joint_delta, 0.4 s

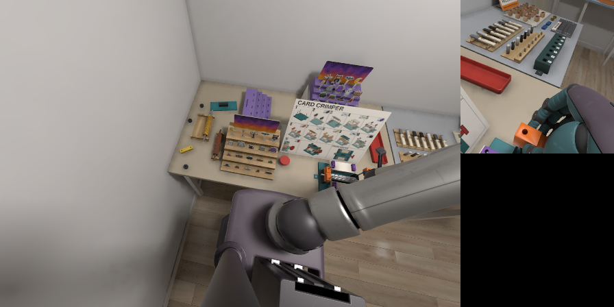R joints 62 52 7 114 9 -30 24, 375 -411 131, 41 1 -91, 8 -100 3, 15, tips 15 30 124, 21 61 126, 4 60 125, -13 59 122, -28 57 109. Torso joints 867. Base. Camera 1 163 880, 42 8 -90, 19 -98 0

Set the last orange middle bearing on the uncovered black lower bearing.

R501519500493496488502485t499514496i500492497m500498499r500498500l500499500
